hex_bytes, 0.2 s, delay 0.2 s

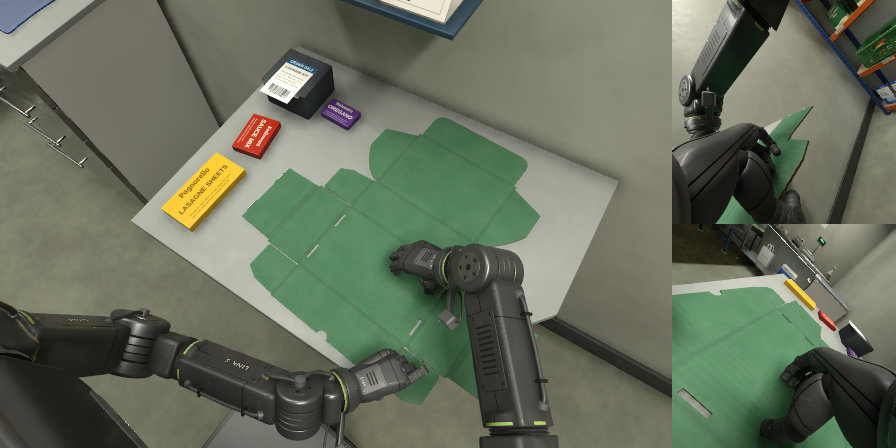R 77 736 262, 0 100 1, -79 -1 61, 50, tips 13 8 104, 16 71 105, 4 69 105, -10 71 102, -23 73 92. L 52 758 94, 41 90 15, -84 44 -32, 30, tips 13 -10 91, 13 -68 91, 5 -37 63, -8 -34 56, -18 -33 50. Base. Camera 751, -7 89 46, 100 8 0

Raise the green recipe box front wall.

8037FB7FF8008008006898008008008008008008008008008008008008008008007717F677C7397F480FA2C800800800800800800800800800800800800800800800800800800
